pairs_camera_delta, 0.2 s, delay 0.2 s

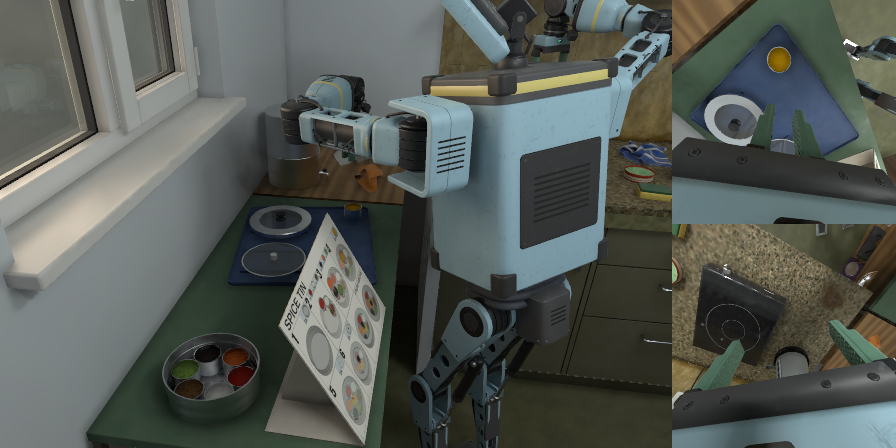R 671 -476 1674, 0 88 48, -87 23 -43, 110. L 38 -213 1626, 0 88 47, 59 38 -71, 23. Base. Camera 832, 0 -88 -48

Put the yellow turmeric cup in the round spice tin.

R: position x=+0 y=+0 z=+1 rotation rx=-0.1 ry=+0.0 rz=+0.0 | L: position x=+12 y=+35 z=+47 rotation rx=+0.1 ry=+0.0 rz=+0.0 | base forward=+0 left=+0 turn_left=+0.0
